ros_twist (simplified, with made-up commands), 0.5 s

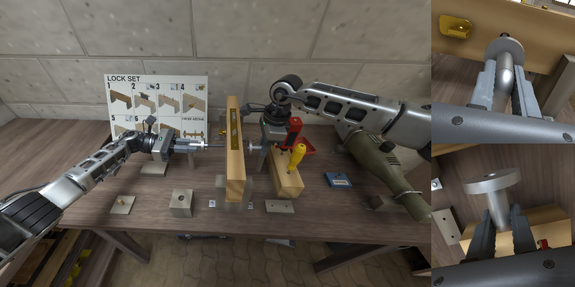R 499 -138 954, 0 7 -100, 100 -1 0, 18. L 503 87 959, -1 -100 -5, -100 1 0, 18. Base. Head 2 44. Camera 122 3 1342, 72 2 -69, 3 -100 0

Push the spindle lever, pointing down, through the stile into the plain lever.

right_twist: {linear: {x: 0.000, y: 0.000, z: 0.000}, angular: {x: 0.00, y: 0.00, z: 0.00}}
right_gripper: {position: 0.000}
left_twist: {linear: {x: 0.000, y: -0.039, z: 0.000}, angular: {x: 0.00, y: 0.00, z: 0.00}}
left_gripper: {position: 0.000}
cmd_vel: {linear: {x: 0.000, y: 0.000}, angular: {z: 0.000}}
head: {pan: 0.00, tilt: 0.00}
